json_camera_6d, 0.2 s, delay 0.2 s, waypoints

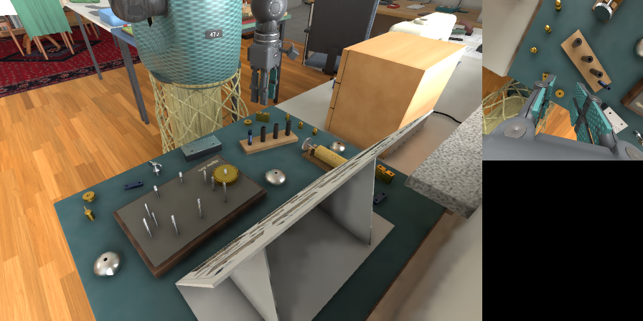R 65 -195 761, 0 76 65, -53 55 -65, 36. Base. Camera 470, -1 -76 -65
{"arm": {"position": [0.065, -0.195, 0.761], "rotation": [0.846, 0.345, -0.407, -0.533, 0.547, -0.645], "gripper": 0.036}, "base": [0.000, 0.000, 0.000]}

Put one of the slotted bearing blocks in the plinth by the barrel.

{"arm": {"position": [0.081, -0.178, 0.826], "rotation": [0.931, 0.232, -0.281, -0.365, 0.603, -0.710], "gripper": 0.036}, "base": [0.000, 0.000, 0.000]}
